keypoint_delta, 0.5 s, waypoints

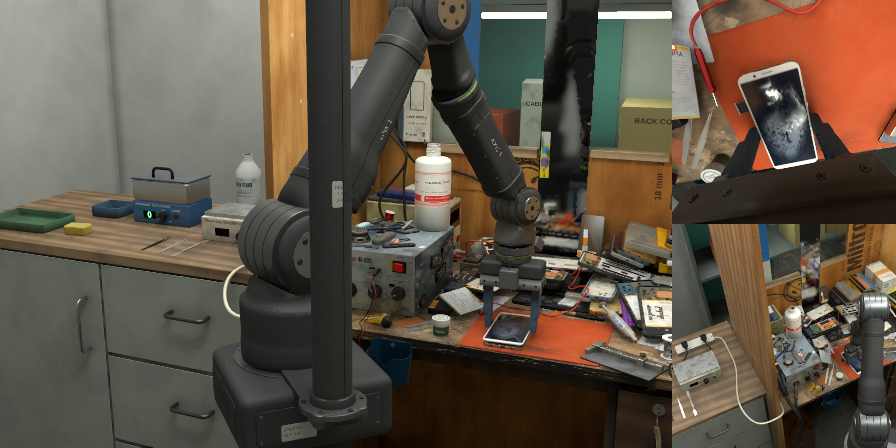R 316 572 1468, 0 100 0, 92 0 -39, 71. Camera 597, 0 25 97, 100 1 0

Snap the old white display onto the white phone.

R500508500510500496490500504
